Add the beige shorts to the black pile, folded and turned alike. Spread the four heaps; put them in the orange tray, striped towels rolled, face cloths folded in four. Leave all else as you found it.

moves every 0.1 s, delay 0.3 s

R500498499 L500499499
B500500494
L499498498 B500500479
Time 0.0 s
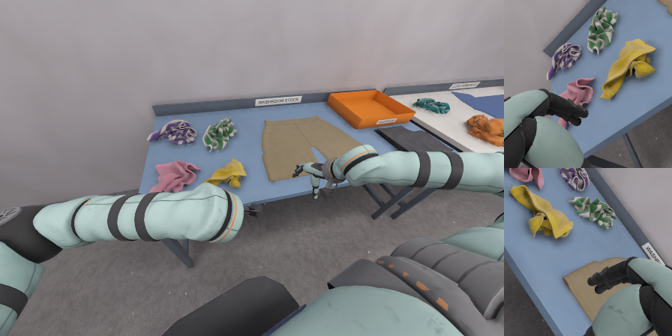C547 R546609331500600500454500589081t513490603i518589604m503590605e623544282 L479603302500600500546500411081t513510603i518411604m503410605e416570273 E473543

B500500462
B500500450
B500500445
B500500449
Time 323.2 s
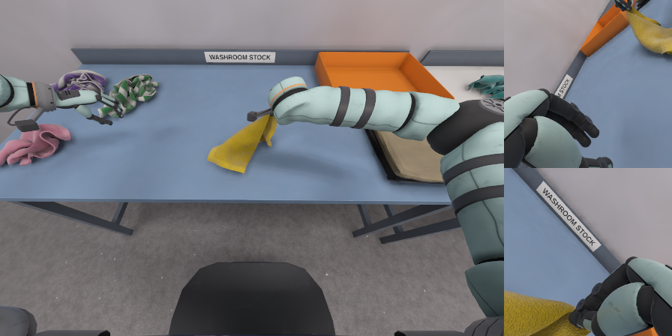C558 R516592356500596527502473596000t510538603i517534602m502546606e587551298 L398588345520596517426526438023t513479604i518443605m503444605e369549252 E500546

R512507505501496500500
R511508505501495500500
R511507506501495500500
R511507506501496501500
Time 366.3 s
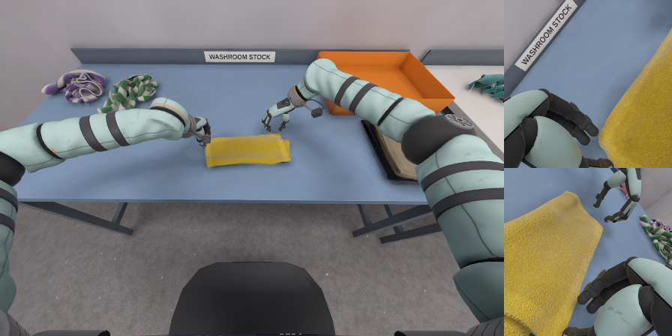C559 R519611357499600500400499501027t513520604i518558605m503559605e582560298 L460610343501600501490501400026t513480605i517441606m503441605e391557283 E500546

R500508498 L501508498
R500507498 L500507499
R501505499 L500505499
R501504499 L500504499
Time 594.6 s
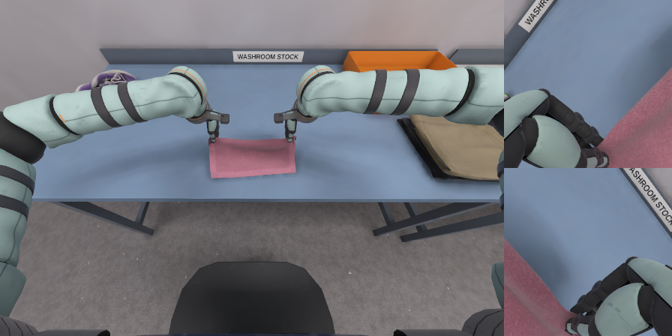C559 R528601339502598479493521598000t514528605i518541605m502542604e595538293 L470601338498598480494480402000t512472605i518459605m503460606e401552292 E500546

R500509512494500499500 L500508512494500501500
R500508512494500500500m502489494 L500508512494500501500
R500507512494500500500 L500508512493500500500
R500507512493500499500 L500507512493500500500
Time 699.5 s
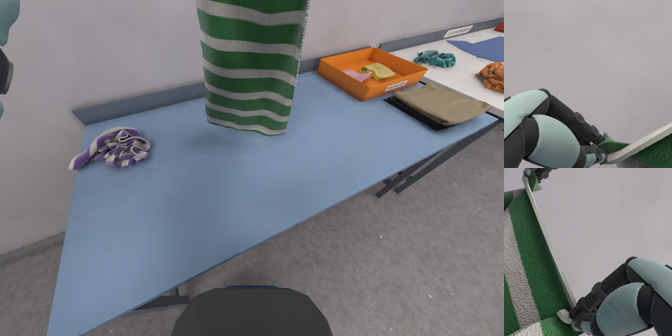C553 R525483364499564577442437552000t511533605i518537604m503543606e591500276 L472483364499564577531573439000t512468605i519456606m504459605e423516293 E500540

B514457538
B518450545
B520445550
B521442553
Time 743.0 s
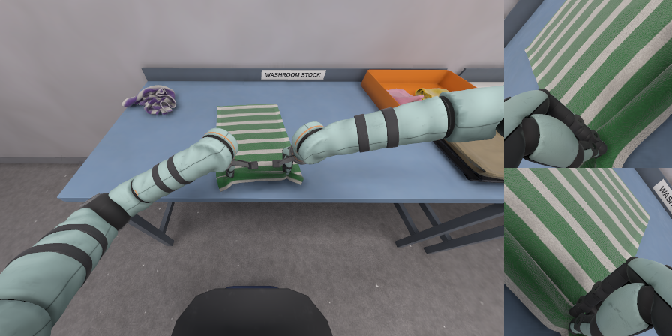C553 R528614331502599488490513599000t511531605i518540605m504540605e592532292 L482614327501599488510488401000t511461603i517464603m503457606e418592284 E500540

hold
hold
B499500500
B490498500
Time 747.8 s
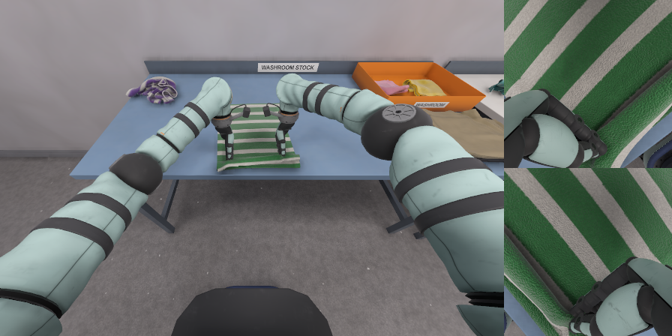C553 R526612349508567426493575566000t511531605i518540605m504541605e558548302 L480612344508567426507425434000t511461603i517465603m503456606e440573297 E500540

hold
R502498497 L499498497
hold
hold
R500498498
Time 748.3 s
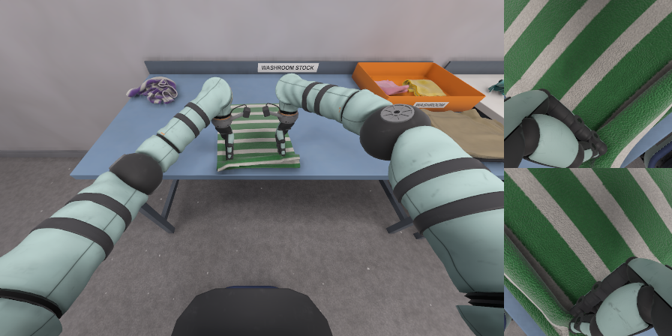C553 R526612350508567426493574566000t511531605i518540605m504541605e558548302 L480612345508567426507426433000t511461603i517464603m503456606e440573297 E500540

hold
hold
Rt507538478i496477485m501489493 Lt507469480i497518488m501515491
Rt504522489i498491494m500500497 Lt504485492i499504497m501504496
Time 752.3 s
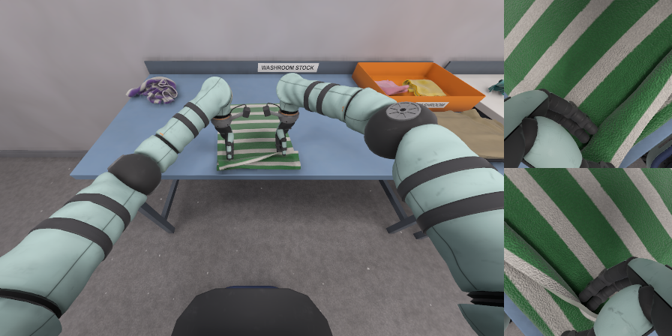C553 R526612350508569428492572569034t513516604i517563605m504563605e559547302 L480612345507569428507428431033t513484605i517438605m504438605e439573297 E500540

R500493505507500501500 L499494505507500500500
R500492504509500501500 L499491504509500500500
R500489502512500501500 L499488502512499501500
R500487502514500501500 L499487502514499502500
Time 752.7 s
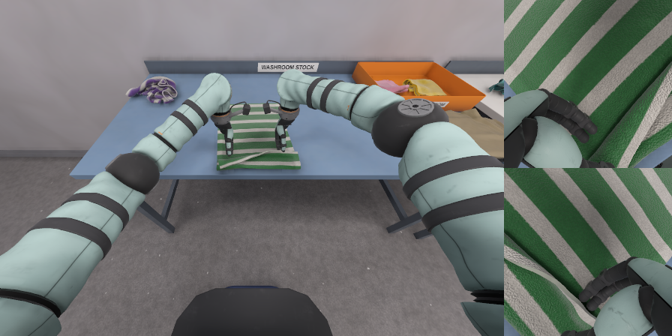C553 R525610353507576435492566575034t513516604i517563605m504563605e562546302 L480610349507576435508435425033t513484605i517438605m504438605e438573297 E500540

R500487502514500501500 L500487502513500502500e494506497
R500488502513500502500 L499488502513500501500
R500488502513500502500 L500488501513500501500
R500490496514501502500 L500490495514500502500
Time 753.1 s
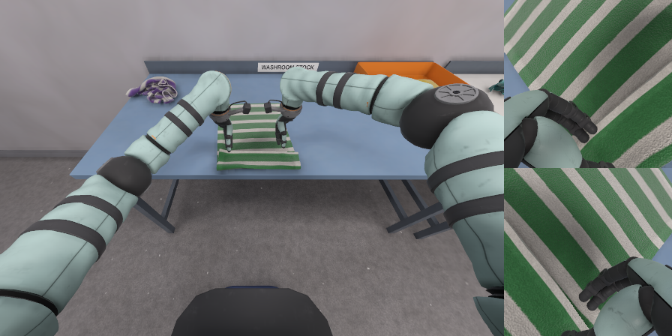C553 R525606356506587450491550586034t513516604i517563605m504562605e569540301 L479606351505587450510450414033t513484605i517438605m504438605e434574297 E500540

R501493489515500502500 L500493489515500502500
R502494485515500501500 L501494485515500501500
R502494485514500501500 L501494485514500501500
R501495485514500502500 L501495486514500502500
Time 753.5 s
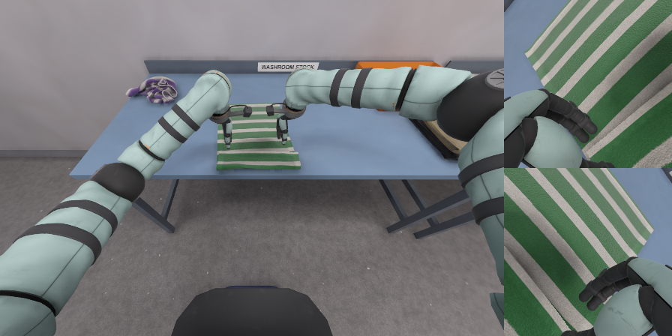C553 R525602356503595470490530595034t513516604i517563605m504562605e578534298 L479602351503595470510470405033t513484605i517438605m504438605e429577295 E500540

R501496486515500502500 L502496486514500502500
R501496486515500501500 L502495486515500502500
R501495487513500501500 L501495487514500502500
R501496491508500501500e505499497 L500497491508500501500
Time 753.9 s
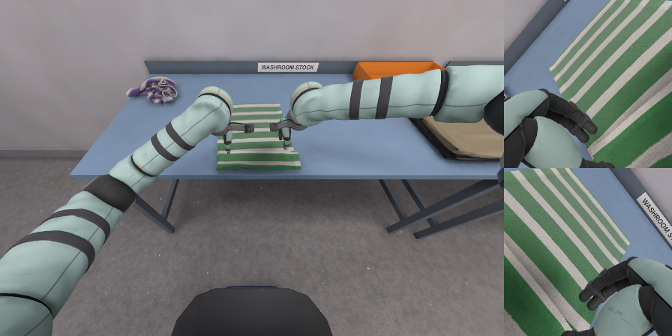C553 R526601351501600493490507599034t513516604i517563605m504562605e587529294 L480601346501600493511493401033t513484605i517438605m504438605e423583291 E500540

hold
hold
hold
hold
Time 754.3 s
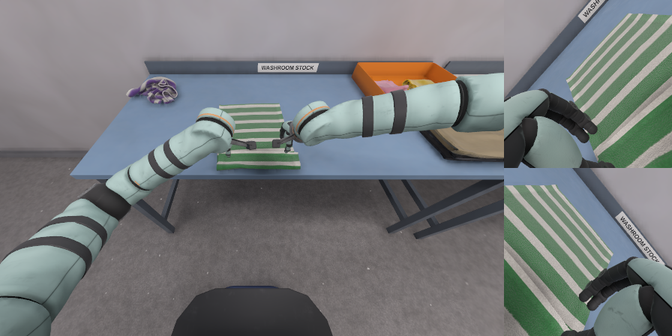C553 R526600348499600509490491599034t513516604i517563605m504562605e591529292 L480600343499600509511510401033t513484605i517438605m504438605e419587288 E500540

hold
R499498499
R499498500 L500498499
L500498500
hold
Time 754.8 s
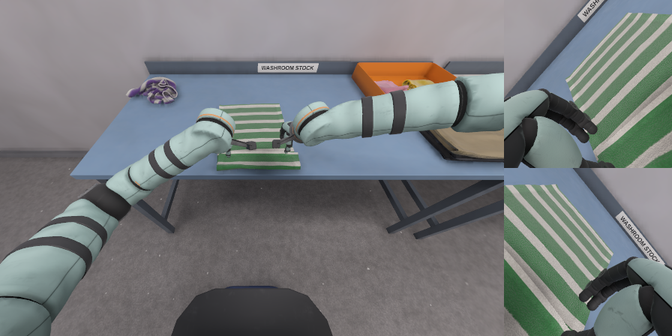C553 R526600348499600509490491599034t513516604i517563605m504562605e591528291 L480600343499600509511509401033t513484605i517438605m504438605e419587288 E500540

hold
hold
B504499500
B515495500
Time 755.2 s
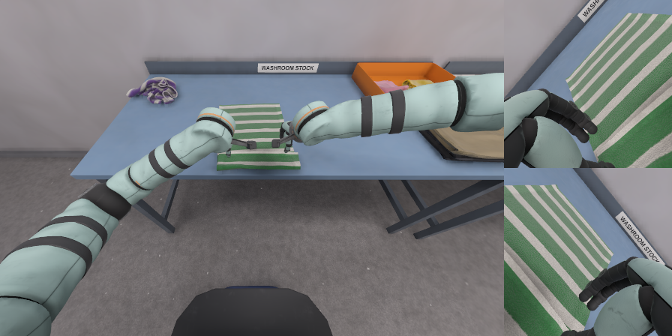C553 R526600348499600509490491599034t513516604i517563605m504562605e591528291 L480600343499600509511509401033t513484605i517438605m504438605e420586288 E500540

B527490501
B534488501
B533489500
B522492500
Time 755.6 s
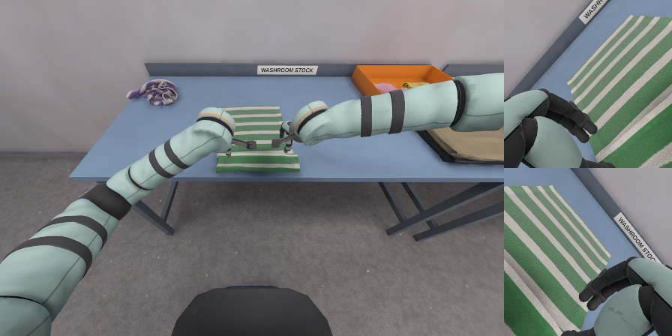C553 R526599349500600509490491599034t513516604i517563605m504562605e592529293 L480599344499600510511510401033t513484605i517438605m504438605e420587289 E500540

hold
hold
hold
hold
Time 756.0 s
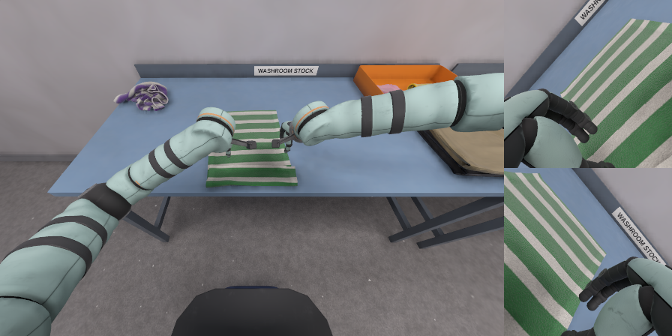C554 R526601346499600507490492599034t513516604i517563605m504562605e590528288 L480601342498600508511508401033t513484605i517438605m504438605e418586284 E500540

hold
hold
hold
hold
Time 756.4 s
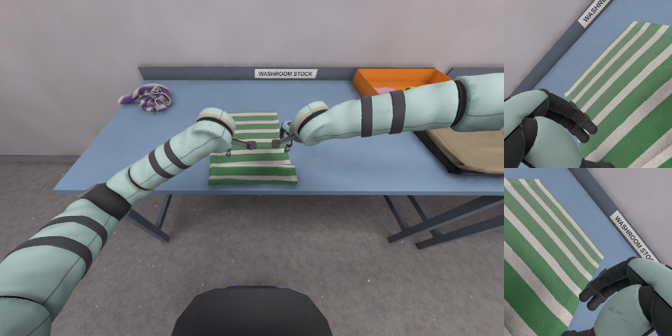C553 R526600348499600509489491599034t513516604i517563605m504562605e592528293 L480600344499600509511509401033t513484605i517438605m504438605e420587289 E500540

hold
hold
R498506484505501500500t500499500m500501500 L497505486505501500500t500501500i500499500m500499500
R495512467511501501500 L495511473511501501500
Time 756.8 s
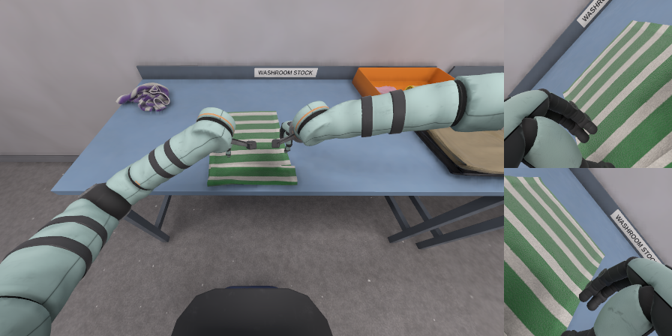C553 R526600348499600509490491599034t513516604i517563605m504562605e591528292 L480600343499600509511509401033t513484605i517438605m504438605e420587288 E500540

R494512460513501501500 L493512467513501501500
R494512461513502501500 L493512466513502501500
R493513462513502501500e493524508 L494513468512502501500
R493514465512501501500e489526509 L494514471511501501500
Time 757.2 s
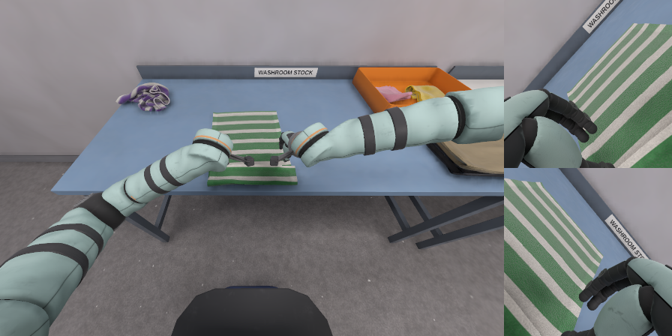C553 R525603341499599517490483598035t513516604i517563605m504563605e593531291 L479603337498599517510517402034t513484605i517437605m504437605e416591284 E500540

R496515478507501501500e491522507 L496515482507501501500
R499516492 L499516494
R500516499 L500515499
R500515500 L501514500
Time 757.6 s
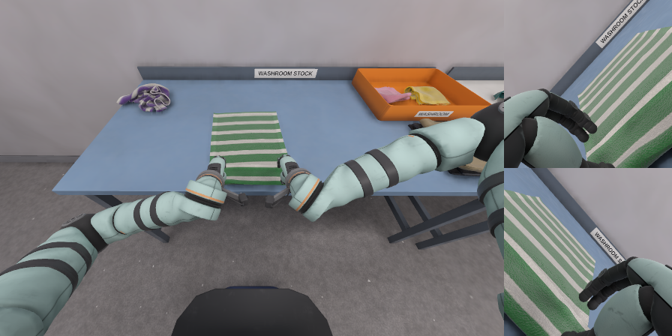C553 R522610325497593537493463593036t513515604i517563605m504563605e591541295 L476610324498593537507537407035t512484605i517437605m504437605e408598275 E500540

R500508500 L500508501e498497502
R500501502 L499502503e498494504
R500499504 L500500504e499495504
R500500504 L500499504
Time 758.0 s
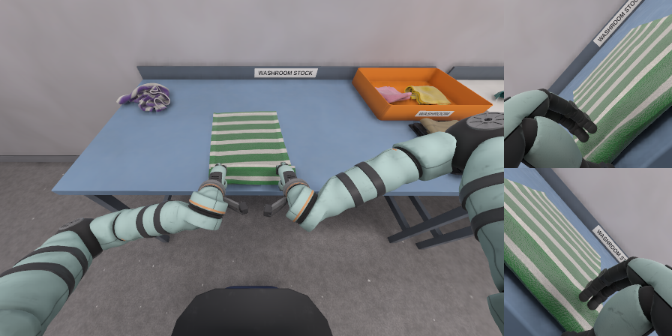C553 R522617324497593537494463593036t513515604i517563605m504563605e589548296 L476617324498593538506538408035t512484605i517437605m504437605e406599273 E500540

R500500502
R500499501
hold
Lt500501499
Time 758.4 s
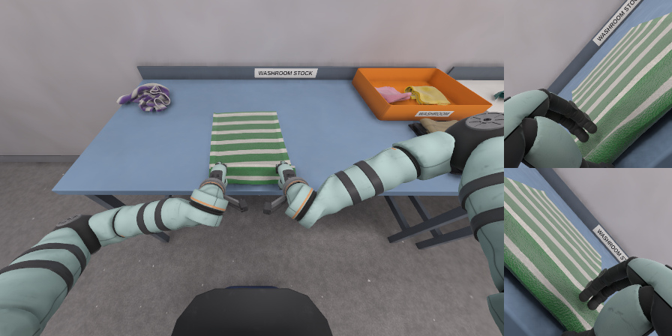C553 R522617326497593537494463593035t513516604i517563605m504563605e589548296 L476617326498593537506538408035t512484605i517437605m504437605e406597274 E500540

Rt500502500i500497500m500497500 Lt500496500i500503500m500503500
Rt500504500i500495500m500495500 Lt500494500i500506500m500505500
R500500500 L500499499t500495500m500505500
Rt500504500i500495500m500495500 L500499499t500495500i500506500m500505500
Rt500503500i500495500m500495500 Lt500495500i500506500m500506500
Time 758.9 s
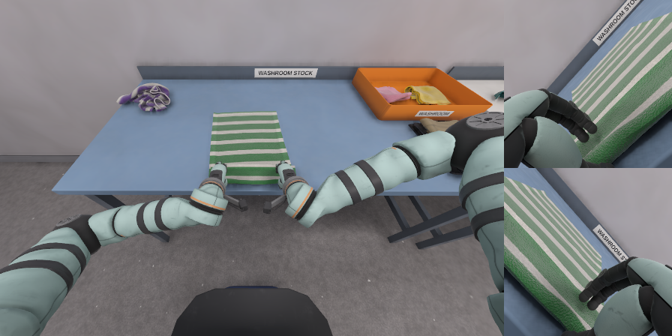C553 R522617326497593537494463593033t513516604i517562605m504562605e589548296 L476617326498593537506537407033t513483605i517438605m504438605e406597274 E500540

Rt500503500i500495500m500495500 Li500506500m500506500
Rt500503500i500495500m500495500 Lt500496500i500506500m500506500
Rt500504500i500495500m500495500 Lt500495500i500506500m500506500
Ri500495500m500495500 Lt500495500i500506500m500506500
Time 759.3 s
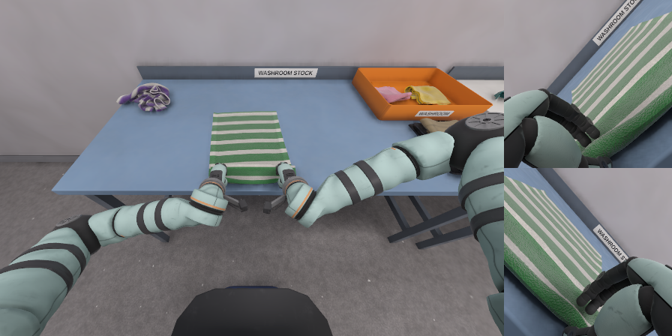C553 R522617327497593537494463593023t513520604i517555605m504556605e589548296 L476617326498593537506537407019t513477605i517445606m504445606e405597274 E500540

Rt500504500i500495500m500495500 Lt500495500i500506500m500506500
Rt500504500i500495500m500495500 Lt500494499i500507499m500506499
Rt500504500i500494500m500495500 Lt500493499i500507499m500507499
Rt499504500i500494500m500495500 Li500507498m500507499
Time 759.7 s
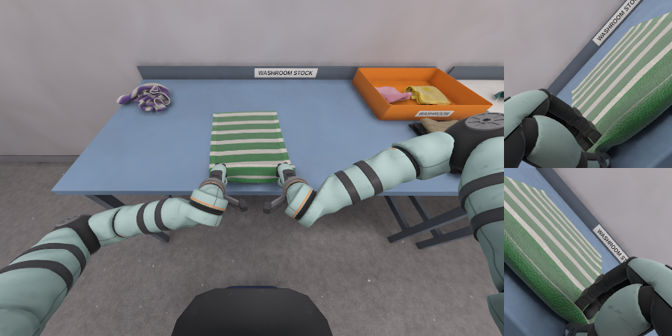C553 R522617326497593537494463593014t513524604i517550605m504550605e589548296 L476617326498593537506537408010t513473605i518452606m504451606e405597274 E500540

Rt499504500i500494499m500495500 Lt500498499i500507498m500506499
Rt499505500i500493498m500495500 Lm500507499
Rt500507500m500494500 Lt502481494i499511496m500506497
Rt500506499m500494499 Lt504467485i497519490m501509493
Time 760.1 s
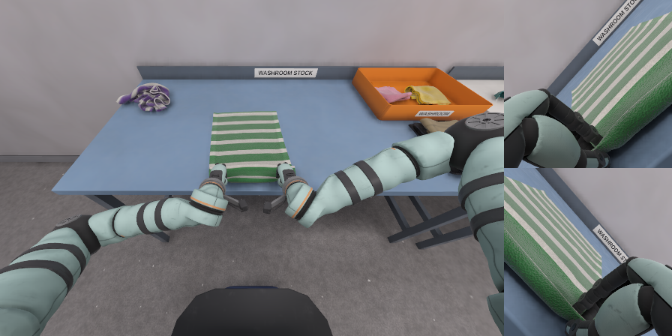C553 R522617327497593537494463593006t513527605i518545606m504545606e589548296 L476617326498593537506538408004t512473606i518456606m503456606e405597274 E500540

Rt501518494i499489496m500494497 Lt506457476i496525485m501512491
R500499499t503533484i497479489m501489492 Lt506457475i496526484m501514491
Rt505542475i496473483m501485490
hold
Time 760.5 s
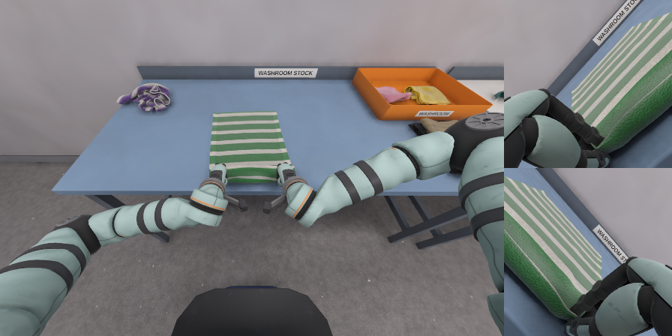C553 R522617327497593537494463593003t513527606i518542606m503541607e589548296 L476617326498593537506538408002t513472605i519458605m505457606e406597274 E500540

hold
Ri496473483m501486491
R500500499 L500499500
L500500500
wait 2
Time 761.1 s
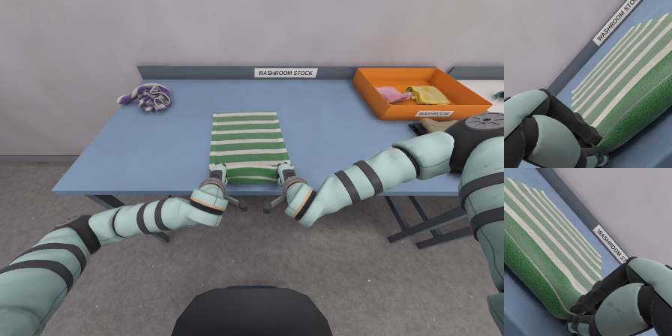C553 R522617327497593537494463593000t514529605i518542605m504540606e589548296 L476617326498593537506537407001t512471605i518457606m503457606e406597274 E500540

R500501499
L500500499
hold
L500500500
R500501500
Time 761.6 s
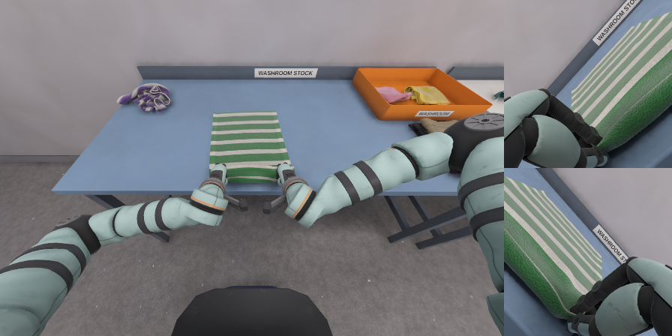C553 R522617327497593537494463593000t514529605i518542605m504540605e589548296 L476617326498593537506538408001t512471605i518457606m503456606e406597274 E500540

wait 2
R501497503494500499500 L500496500494500500500
R500492506488500499500e500477499 L499491501488500499500
R500490507487500499500e499474499 L499489501487500499500
R500489506486500499500 L500488501487500499500
R500489505485500499500 L500489503485500499500m501515491
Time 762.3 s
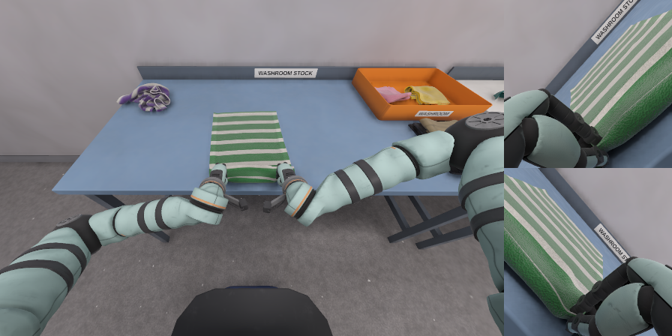C553 R522617327498594534494466594000t514529605i518542605m504540605e589547296 L476617326498594534506534406001t512471605i518457606m503457606e406597275 E500540

R500490507484500499500 L500491505484500499500e508489512
R499492507484500499500 L500492507484500499500
R499492507484500499500 L499492507484500499500
R499492507483500499500 L499492507483500499500
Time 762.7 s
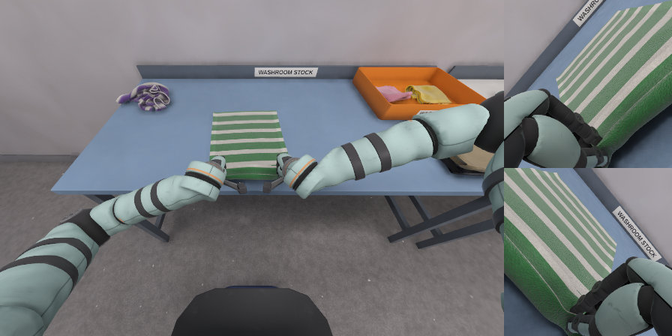C553 R522613329500599513493487599000t514529605i518541605m504540605e589536294 L476613326499599513507513401001t512471605i518458606m503457606e409595277 E500540

R500493508483500499500 L500493507483500499500
R500496508484500499500 L500496508484500499500
R499498508484500499500 L499498509484500499500
R499499508484500499500 L499499508484500499500
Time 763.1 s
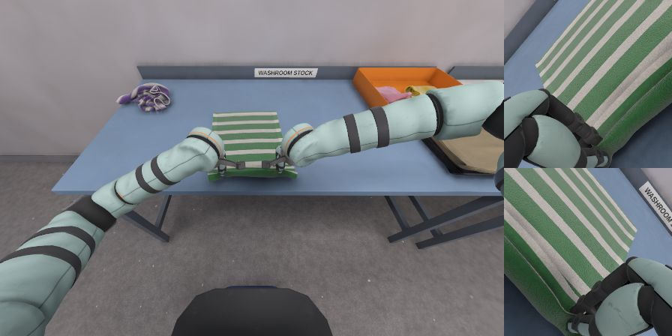C553 R522611332501599487494513599000t514529605i518541605m504539605e587530294 L476611329501599487507487401001t512471605i518458605m504458605e412589284 E500540

R500500508484500499500 L499499508484500499500
R500501508484500499500 L499500508484500499500i497526484
R500501508484500499500 L500500508484500498500
R500502508484500499500 L499502508485500498500e518494508
